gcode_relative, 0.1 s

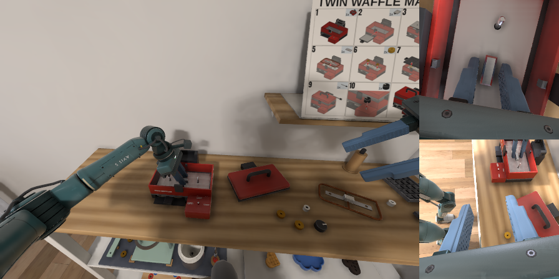R 312 -213 357, 15 74 -66, 96 4 26, 42. L 512 136 50, 0 -38 -93, -100 2 -1, 26. Base. Head 4 36. Camera 117 6 522, 81 6 -58, 7 -100 0

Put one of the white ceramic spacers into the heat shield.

T1 G91 G1 X0.6 Y-0.4 Z-1.4 A-0.3 B0.2 C-0.5 S39.6
T2 G91 G1 X-0.5 Y0.5 Z2.0 A0.0 B0.0 C0.0 S26.8
